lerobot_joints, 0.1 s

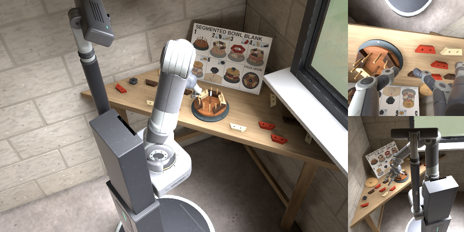R joints 36 13 77 134 -34 37 -73, 400 254 120, 18 14 -97, -55 84 2, 35, tips 0 -30 176, 30 120 161, 0 28 178, -30 119 161. Torso joints 741. Base. Camera -349 -732 1355, 37 55 -75, 79 -61 -6
{"j1.pos": 35.7, "j2.pos": 12.9, "j3.pos": 76.7, "j4.pos": 133.7, "j5.pos": -34.4, "j6.pos": 36.9, "j7.pos": -73.4, "grip.pos": 23, "thumb_x.pos": 0.0, "thumb_y.pos": -30.3, "thumb_z.pos": 175.9, "index_x.pos": 30.3, "index_y.pos": 120.2, "index_z.pos": 160.7, "middle_x.pos": 0.0, "middle_y.pos": 28.2, "middle_z.pos": 178.0, "ring_x.pos": -30.3, "ring_y.pos": 119.0, "ring_z.pos": 161.3, "t1.pos": 741.1, "forward.pos": 0.0, "left.pos": 0.0, "turn_left.pos": 0.0}

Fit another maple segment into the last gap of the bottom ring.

{"j1.pos": 23.9, "j2.pos": 12.9, "j3.pos": 71.2, "j4.pos": 133.7, "j5.pos": -41.7, "j6.pos": 38.2, "j7.pos": -50.1, "grip.pos": 23, "thumb_x.pos": 0.0, "thumb_y.pos": -29.8, "thumb_z.pos": 175.9, "index_x.pos": 30.3, "index_y.pos": 123.9, "index_z.pos": 157.2, "middle_x.pos": 0.0, "middle_y.pos": 28.1, "middle_z.pos": 177.9, "ring_x.pos": -30.3, "ring_y.pos": 123.9, "ring_z.pos": 157.3, "t1.pos": 741.0, "forward.pos": 0.0, "left.pos": 0.0, "turn_left.pos": 0.0}
